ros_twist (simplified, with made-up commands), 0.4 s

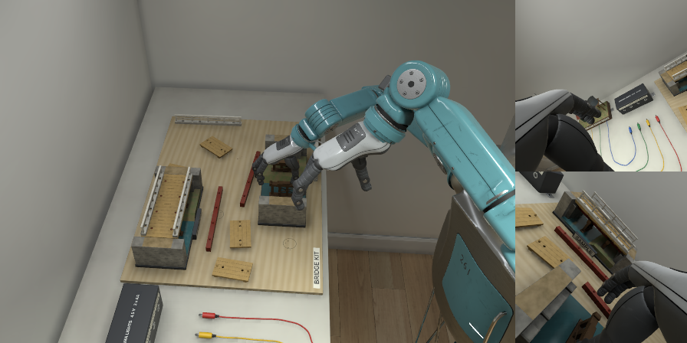R 438 -453 945, -1 -2 -100, 96 -29 0, 67, tips 15 6 124, 21 89 126, 4 87 125. L 468 -63 1292, 0 0 -100, -100 0 0, 96, tips 15 12 123, 21 -106 124, 4 -106 125. Base. Camera 742 492 1909, -19 -70 -69, -97 26 0

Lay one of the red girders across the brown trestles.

right_twist: {linear: {x: 0.123, y: 0.015, z: 0.022}, angular: {x: -0.01, y: -0.10, z: -0.03}}
right_gripper: {position: 0.035}
right_thumb: {thumb_x: 0.000, thumb_y: 0.030, thumb_z: 0.001}
right_index: {index_x: 0.000, index_y: -0.037, index_z: 0.001}
right_middle: {middle_x: 0.000, middle_y: -0.038, middle_z: 0.001}
left_twist: {linear: {x: 0.000, y: 0.000, z: 0.000}, angular: {x: 0.00, y: 0.00, z: 0.00}}
left_gripper: {position: 0.096}
left_thumb: {thumb_x: 0.000, thumb_y: 0.000, thumb_z: 0.000}
left_index: {index_x: 0.000, index_y: 0.000, index_z: 0.000}
left_middle: {middle_x: 0.000, middle_y: 0.000, middle_z: 0.000}
cmd_vel: {linear: {x: 0.000, y: 0.000}, angular: {z: 0.000}}
